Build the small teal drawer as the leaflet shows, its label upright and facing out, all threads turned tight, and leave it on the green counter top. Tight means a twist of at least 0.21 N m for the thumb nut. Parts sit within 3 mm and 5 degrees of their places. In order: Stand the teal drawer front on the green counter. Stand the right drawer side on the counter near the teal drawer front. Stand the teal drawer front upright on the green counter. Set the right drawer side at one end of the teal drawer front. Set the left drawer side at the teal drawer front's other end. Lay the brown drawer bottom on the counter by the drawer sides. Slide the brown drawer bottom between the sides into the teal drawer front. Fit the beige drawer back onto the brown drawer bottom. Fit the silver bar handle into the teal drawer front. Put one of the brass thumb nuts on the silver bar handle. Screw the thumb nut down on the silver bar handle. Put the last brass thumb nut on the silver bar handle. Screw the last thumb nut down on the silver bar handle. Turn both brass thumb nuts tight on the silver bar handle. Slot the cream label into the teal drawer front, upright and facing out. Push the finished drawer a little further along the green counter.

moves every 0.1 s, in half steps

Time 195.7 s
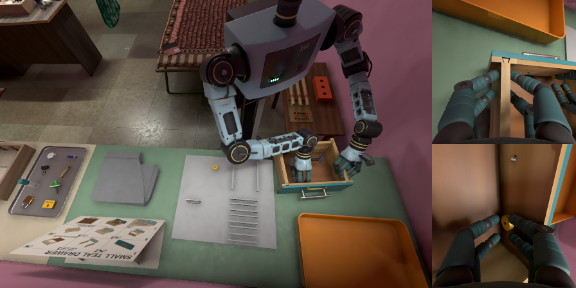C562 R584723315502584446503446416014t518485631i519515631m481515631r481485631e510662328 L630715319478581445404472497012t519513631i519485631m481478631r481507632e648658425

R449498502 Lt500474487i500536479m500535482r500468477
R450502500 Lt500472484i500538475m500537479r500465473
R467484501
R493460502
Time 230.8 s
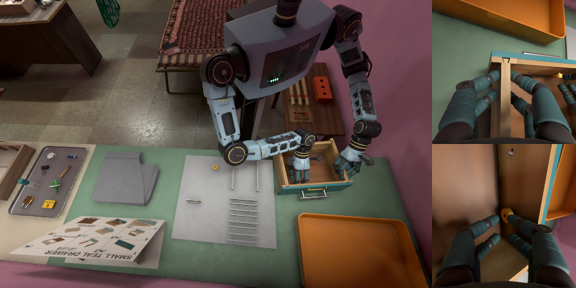C562 R583720315502584446502446416011t518485631i519512631m481515631r481485631e508661327 L630715319479580444404473497008t519511631i519487631m481482630r481506630e648658425

R524476502i500500499
R519486503i500503500
Ri500504501
Ri500503501
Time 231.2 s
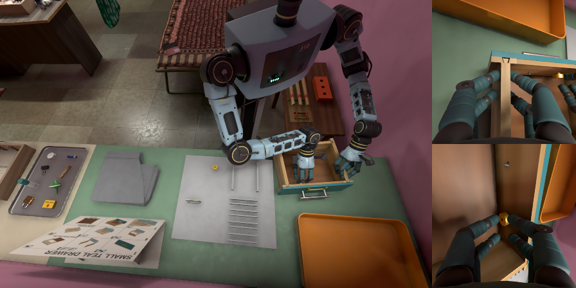C562 R586718316502584446503446416012t518485631i519513631m481515631r481485631e511660327 L630715319479580444404473497008t519511631i519487631m481482630r481506630e648658425

R497498500
R497498500
hold
hold
L497500503
L497502503
L497504503
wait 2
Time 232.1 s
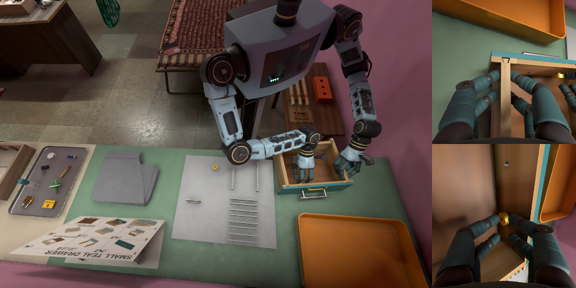C562 R586717315502584446502446416013t518485631i519515631m481515631r481485631e511660327 L630715319479580444404473497008t519511631i519487631m481482630r481506630e648658425

hold
R501504498501500511500
R504508498501500524500
R511514496498500540500
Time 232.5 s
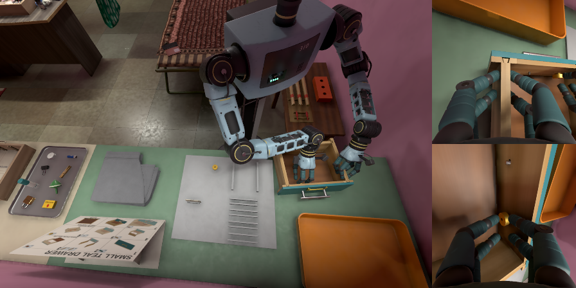C562 R586718315495584446507447416013t518485631i519515631m481515631r481485631e514660328 L630715319479580444404473497008t519511631i519487631m481482630r481506630e648658425

R513520497497500550500
R510522498499500548500
R504524498501500540500
R494530498501498524500
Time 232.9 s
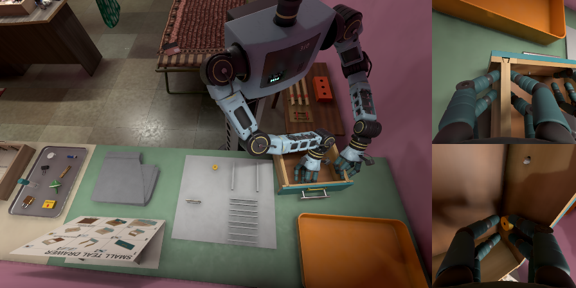C562 R587722315474580445520449416013t518485631i519515631m481515631r481485631e528658333 L630715319479580444404473497008t519511631i519487631m481482630r481506630e648658425

R487538500
R486532498500500503500
hold
R491510498501502490500
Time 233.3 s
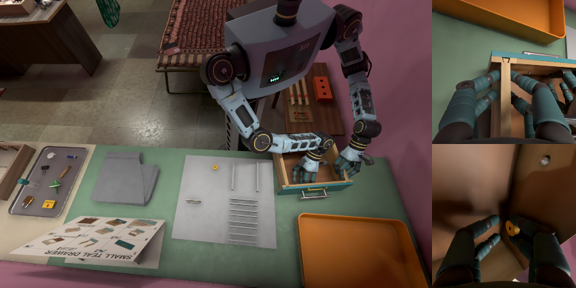C562 R586726315472579445522449417015t518485631i519517631m481516631r481485631e530658336 L630715319479580444404473497008t519511631i519487631m481482630r481506630e648658425

R491508498501500480500
R493506496503500466500m500498500e440512468
R493506496503500453500i500497499e421514463
R494506498504502443500
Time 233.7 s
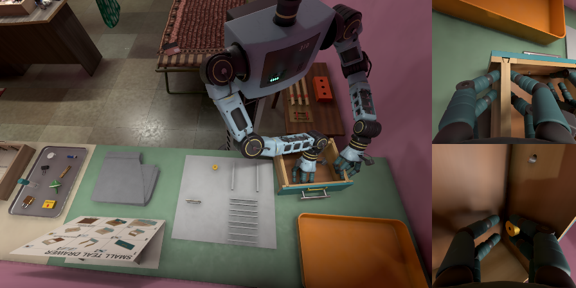C562 R586726314488583445512446417015t518485631i519516631m481516631r481485631e522659332 L630715319479580444404473497008t519511631i519487631m481482630r481506630e648659425

R494506498505500439500m500497501
R496506499505500439500
R496506499503500440500
R497506500504500449500m500497500
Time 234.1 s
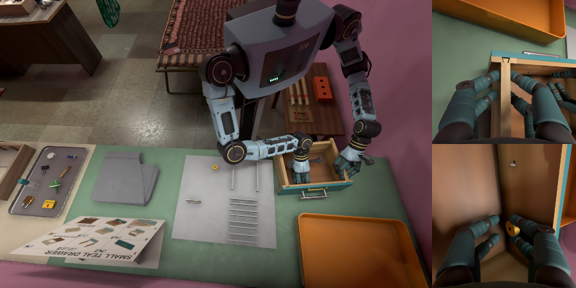C562 R587726314516583446494446416014t518485631i519516631m481516632r481485631e507662328 L630715319479580444404473497008t519511631i519487631m481482630r481506630e648659425

R497504500505500460500i500497500
R493486499503500474500e456494490
R487468500503500490500m500496499e472490484
R492466501501500511500e504490485
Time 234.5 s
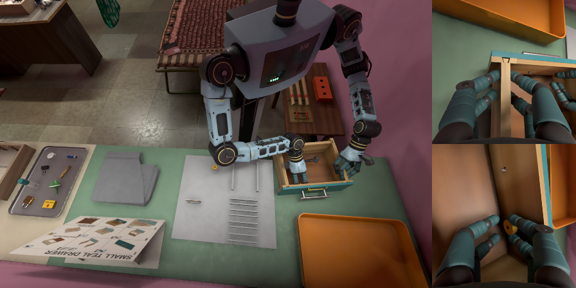C562 R586724314527581447487449415013t518485631i519514631m481514631r481485631e499662327 L630715319479580444404473497008t519511631i519487631m481482630r481506630e648658425

R497474500500500531500e542492493
R509488502498500553500i500501500m500501500e588492504
R514496502497500568500m500502500
R516498503497500576500
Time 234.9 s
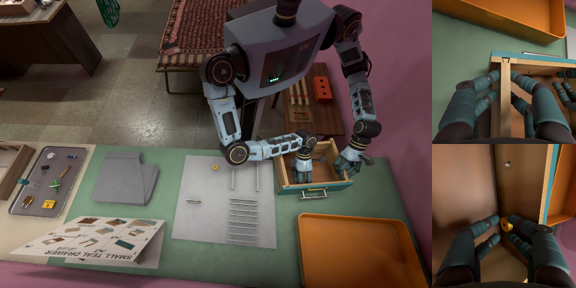C562 R586722314507584446500446416012t518485631i519514631m481513631r481485631e509660327 L630715319479580444404473497008t519511631i519487631m481482630r481506630e648658425

R513498503498500574500i500502500
R507502504498500561500m500501500
R502508501500500544500
R493522502501500527500
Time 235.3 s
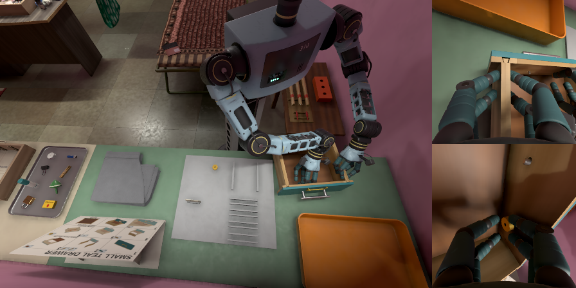C562 R587722314474579445521449417014t518485631i519515631m481515631r481485631e528657333 L630715319479580444404473497008t519511631i519487631m481482630r481506630e648658425

R487532500
R487530500
R488520498501502498500
R491510498501502490500
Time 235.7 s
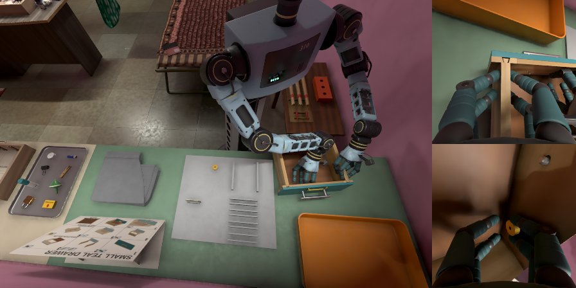C562 R586726315472579445522450417016t518485631i519517631m481516631r481485631e530657336 L630715319479580444404473497008t519511631i519487631m481482630r481506630e648659425

R491508498502502478500
R493508496501500464500
R493506496503500453500i500497501m500498500e421514463
R493506496504500443500
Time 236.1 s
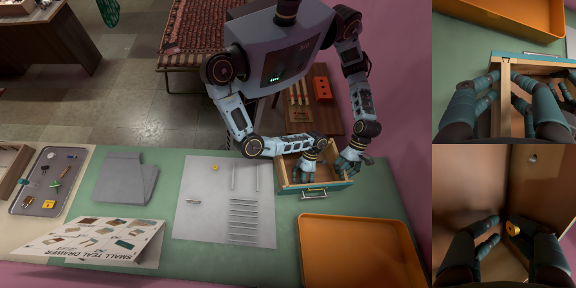C562 R586726314488583445512446417015t518485631i519516631m481516631r481485631e522659332 L630715319479580444404473497008t519511631i519487631m481482630r481506630e648659425

R494506498505500439500
R496506499505500439500i500497500m500498500
R496506499503500440500
R497508500504500449500
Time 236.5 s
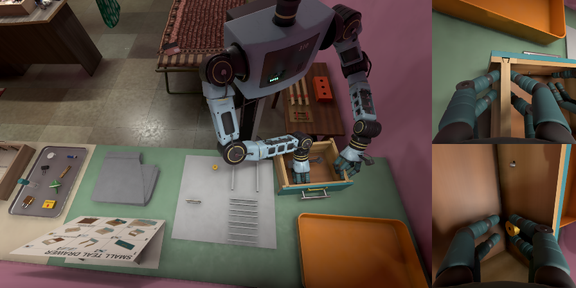C562 R587726314516583446494446416014t518485631i519515632m481516631r481485631e507662328 L630715319479580444404473497008t519511631i519487631m481482630r481506630e648659425

R497508500503500459500m500497501
hold
R500506500i500498499
R500506500502500494500m500497500
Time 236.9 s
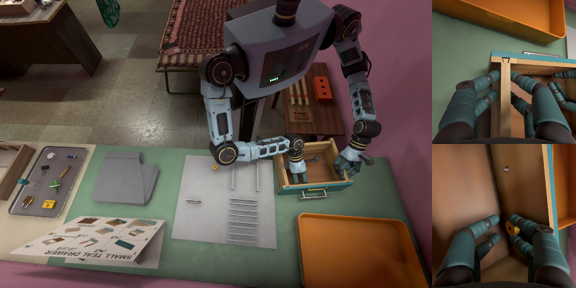C562 R586726314527580447487448415014t518485631i519515631m481516632r481485631e500662328 L630715319479580444404473497008t519511631i519487631m481482630r481506630e648659425

hold
hold
Rm500497499
R497496500e499494492
R491476498m500497499
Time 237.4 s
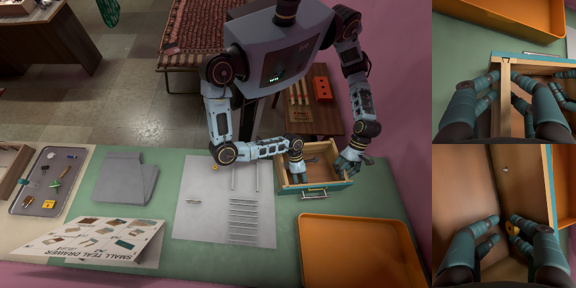C562 R586726314528580447486448415014t518485631i519515631m481515631r481485631e499662327 L630715319479580444404473497008t519511631i519487631m481482630r481506630e648659425

R490466497501500508500i500497499
R494468498501500524500
R502482501500500544500i500499500
R512494502499500564500i500501500
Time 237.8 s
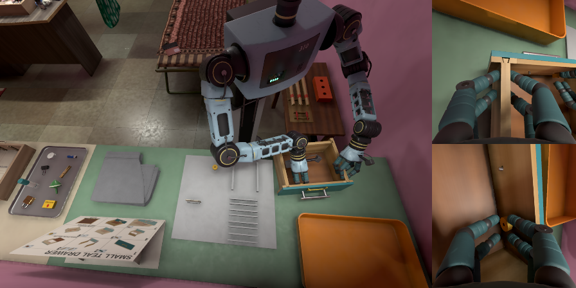C562 R585722314522582447490448415011t518485631i519513630m481513631r481485631e502661326 L630715319479580444404473497008t519511631i519487631m481482630r481506630e648659425

R516498503498500574500i500502501m500502500
R516498503498500577500i500503501
R512498502499500567500i500503501
R506504502500500552500i500503501
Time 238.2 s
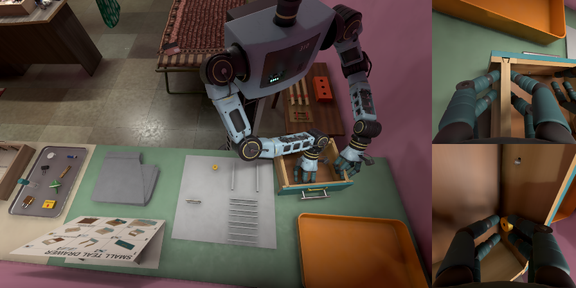C562 R587722314484582446514447416012t518485631i519514631m481514631r481485631e523658331 L630715319479580444404473497008t519511631i519487631m481482630r481506630e648659425

R499514502500500534500e562484526
R489530501i500503500e531494519
R486532498499500507500
R487524500
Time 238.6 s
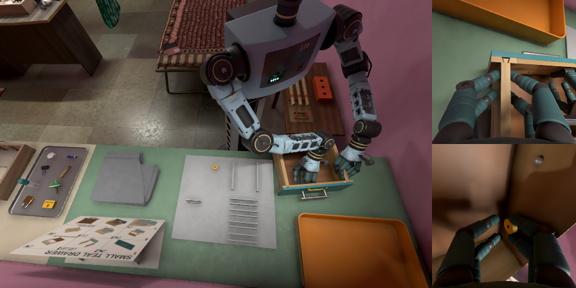C562 R587725314472579445523450417015t518485631i519517631m481515631r481485631e530657335 L630715319479580444404473497008t519511631i519487631m481482630r481506630e648658425

R490514499501502496500
R491510498502502486500i500499500
R493508496503502471500i500498500m500499500
R493506496503500459500i500497500
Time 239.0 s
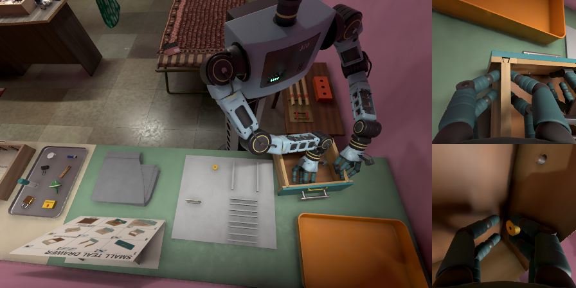C562 R586726314477580445519448417017t518485631i519518631m481516631r481485631e527658333 L630715319479580444404473497008t519511631i519487631m481482630r481506630e648658425

R493506496502500447500
R494506498503500440500i500496500m500498501
R494506498505502439500e403512473
R496506499505502439500i500496500
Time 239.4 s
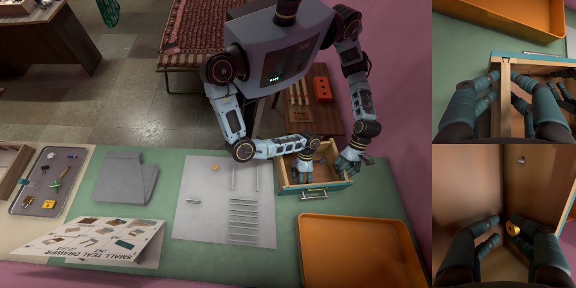C562 R586726314502584446503446416015t518485631i519517631m481516631r481485631e513661328 L630715319479580444404473497008t519511631i519487631m481482630r481506630e648658425

R497506500505500444500
R497508500503500453500m500498500
R500508500504500467500
R500506500503500481500i500496500
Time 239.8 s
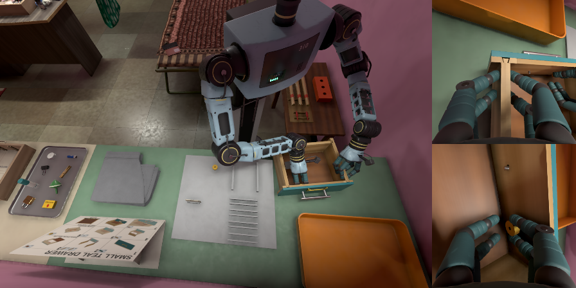C562 R587726314525581447488448416015t518485631i519516631m481516631r481485631e501662327 L630715319479580444404473497008t519511631i519487631m481482630r481506630e648658425

hold
Li500536478m500535479r500463467
Ri500496499
hold
R500504500
R494486500m500498500
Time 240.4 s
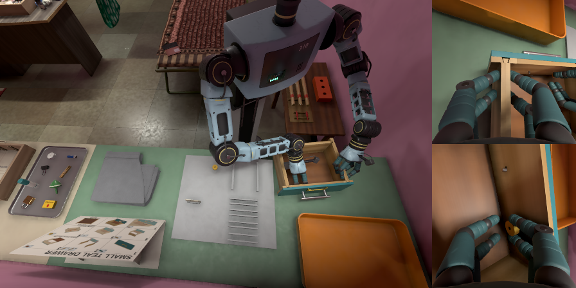C562 R587726314527580447486448415014t518485631i519515632m481515631r481485631e500662327 L630715319479580444404473497008t519511631i519487631m481482630r481506630e648658425

R489468501502498501500
R492466501500498516500i500496499e510488485
R499474502499500533500i500498499e545488490
R507490501499500554500i500501500m500501500e590490502
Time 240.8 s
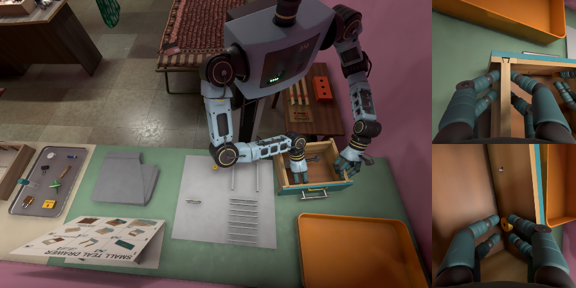C562 R585722314522582447491448415011t518485631i519512631m481514631r481485631e501660325 L630715319479580444404473497008t519511631i519487631m481482630r481506630e648658425

R513498500497500568500i500503500e618488515
R516498503498500577500e632484527
R515498504498500574500e631478537
R507500504500502560500i500502500
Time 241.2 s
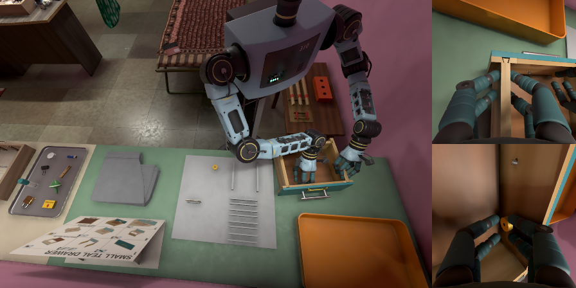C562 R587722314488583446512447416013t518485631i519514631m481515631r481485631e521658329 L630715319479580444404473497008t519511631i519487631m481482630r481506630e648659425

R502508501500502544500
R493522502499500526500
R487534500
R487532500
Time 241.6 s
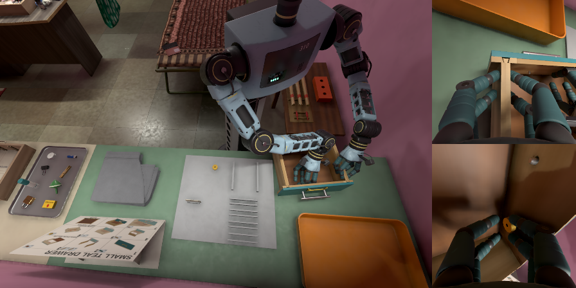C562 R587724314472579445522449417015t518485631i519516631m481515631r481485631e530656334 L630715319479580444404473497008t519511631i519487631m481482630r481506630e648659425

R487520497501500498500
R488512498501502490500i500499501
R491510495502502478500
R491510495503502466500i500497501
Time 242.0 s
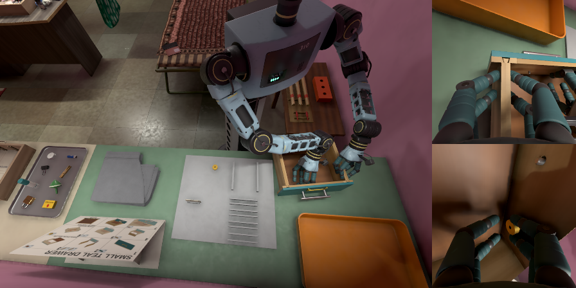C562 R587725315475579444521448417016t518485631i519517631m481517631r481485631e528657334 L630715319479580444404473497008t519511631i519487631m481482630r481506630e648659425

R491510495503502453500i500497500
R491512495505502444500i500497500m500497500
R493512496505500439500i500497500e402514470
R494512495506500437500i500496500e404510474
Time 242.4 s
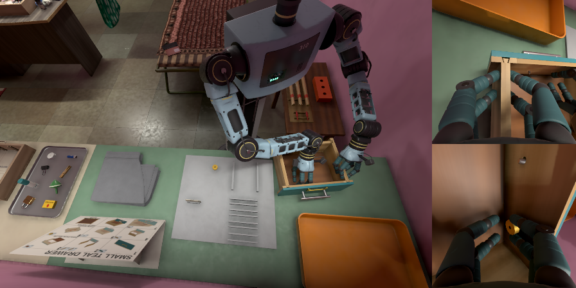C562 R586725315499583445505445417015t518485631i519516632m481517631r481485631e515660329 L630715319479580444404473497008t519511631i519487631m481482630r481506630e648659425

R495512496506500440500m500496500
R498512496506500450500i500496499
R500512497507500461500
R500512497505500475500m500496500
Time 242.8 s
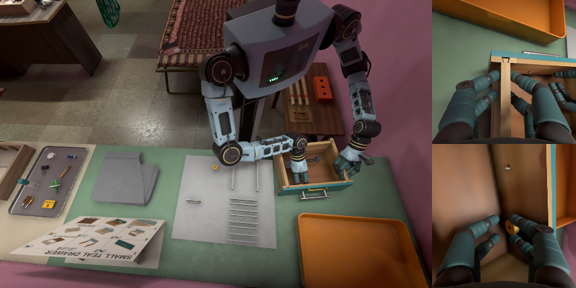C562 R586725314523581446489447416015t518485631i519516632m481516631r481485631e502661326 L630715319480580444404473497008t519511631i519487631m481482630r481506630e648659425

Ri500496499
hold
Ri500496499m500496500
Rm500495500
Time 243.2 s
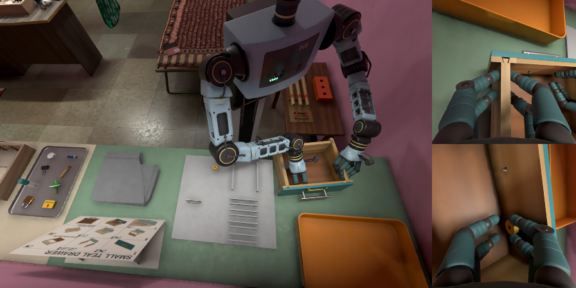C562 R586725314527580446486448416015t518485631i519516631m481516631r481485631e500661326 L630715319480580444404473497008t519511631i519487631m481482630r481506630e648659425

hold
R500502497i500495499
R494482495
R492472494503500505500
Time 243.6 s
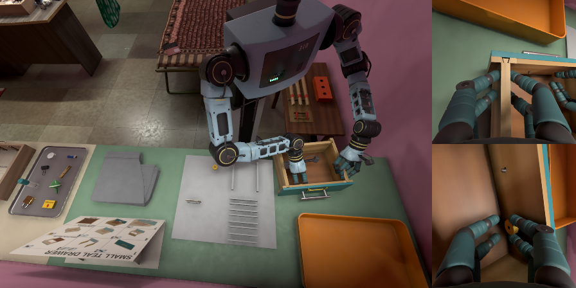C562 R586725314527580446486448416013t518485631i519514631m481514631r481485631e500661326 L630715319479580444404473497008t519511631i519487631m481482630r481506630e648659425

R495472496501500517500
R500480500500500534500i500499500m500500499e548488493
R506490502498500546500i500502500m500503500e575488498
R509498502499500548500i500503501
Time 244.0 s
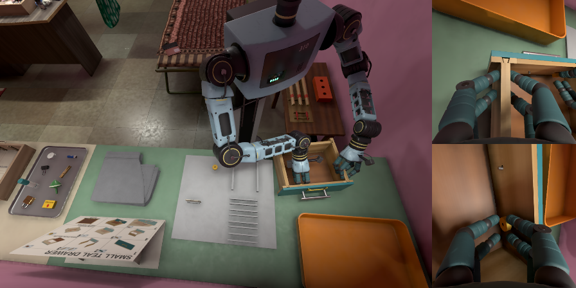C562 R586721313518583447492447415010t518485631i519511630m481511631r481485631e505660325 L630715319479580444404473497008t519511631i519487631m481482630r481506630e648658425

R506506502499500541500i500504501
R502518501501500527500i500504501m500502500
R500532500501500514500i500504501
R497534500
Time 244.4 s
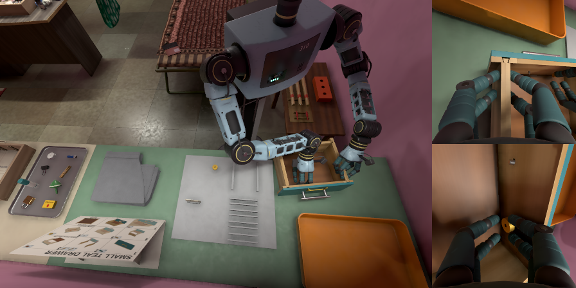C562 R586724314499584446504446416013t518485631i519514631m481515631r481485631e514659327 L630715319479580444404473497008t519511631i519487631m481482630r481506630e648659425

hold
R497514497501500496500i500501500
R497512497503500484500
R495510496502500470500i500499500m500498500
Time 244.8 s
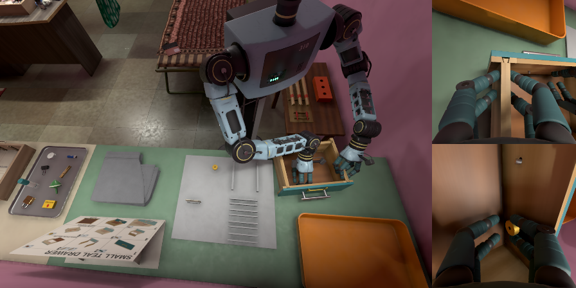C562 R587725314501584446504446416016t518485631i519517631m481517631r481485631e514660328 L630715319479580444404473497008t519511631i519487631m481482630r481506630e648659425

R497510497503500456500
R497508497503500453500i500498500m500497500
R498506499503500456500
R498506499504500467500i500498500m500496500
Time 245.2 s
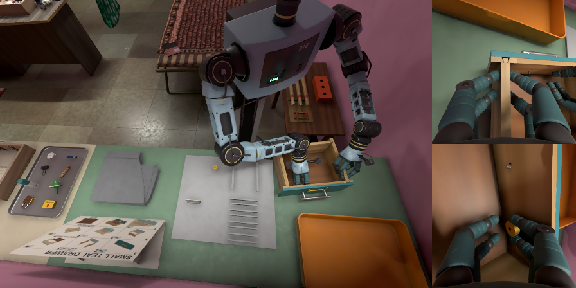C562 R587726314518582446492447416015t518485631i519516631m481517631r481485631e504661326 L630715319479580444404473497008t519511631i519487631m481482630r481506630e648659425

Ri500498500e474498494
Rm500496500
R500506500501500496500m500496500
Ri500498500m500495500
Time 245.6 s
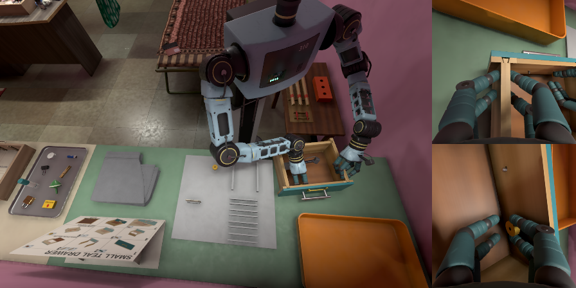C562 R587726314527580447486449415015t518485631i519516631m481516631r481485631e500661326 L630715319479580444404473497008t519511631i519487631m481482630r481506630e648659425

hold
Ri500498500
R499504502
R497494500m500495499
R492482501i500497500
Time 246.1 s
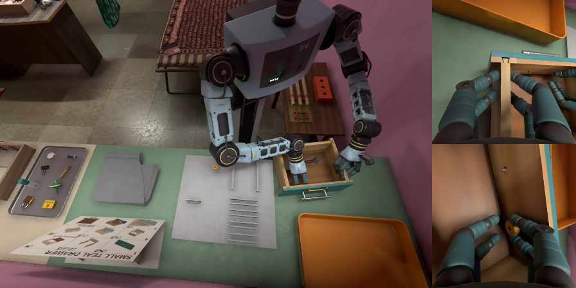C562 R587726314528580447486448416014t518485631i519516631m481516632r481485631e500661326 L630715319479580444404473497008t519511631i519487631m481482630r481506630e648659425

R490472499
R487466500m500496498
R490474502m500498499
R494486500i500501500m500502500
